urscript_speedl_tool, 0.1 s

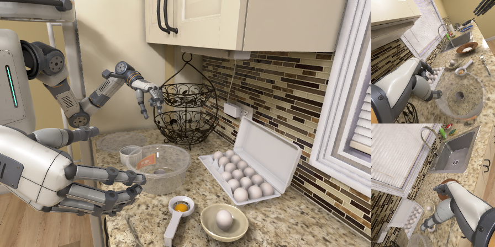R -100 157 288, 58 28 77, 69 34 -64, 96, tips 15 -12 123, 21 106 124, 4 106 125, -13 107 122, -28 104 102. L -109 244 763, 27 88 -38, -73 45 51, 35, tips 15 -12 125, 15 -82 125, 6 -44 74, -10 -40 66, -22 -39 60. Camera 477, 1 34 94, 100 -3 0

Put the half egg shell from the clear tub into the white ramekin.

speedl(in_tool([0.000, 0.000, 0.000, 0.00, 0.00, 0.00]), a=5) # right
rq_move(0) # right
set_thumb([0.000, 0.000, 0.000]) # right
set_index([0.000, 0.000, 0.000]) # right
set_middle([0.000, 0.000, 0.000]) # right
set_ring([0.000, 0.000, 0.000]) # right
set_little([0.000, 0.000, 0.000]) # right
speedl(in_tool([0.043, -0.012, 0.162, -0.33, -0.38, 0.80]), a=5) # left
rq_move(160) # left
set_thumb([0.000, 0.000, 0.000]) # left
set_index([0.000, 0.000, 0.000]) # left
set_middle([0.000, 0.000, 0.000]) # left
set_ring([0.000, 0.000, 0.000]) # left
set_little([0.000, 0.000, 0.000]) # left
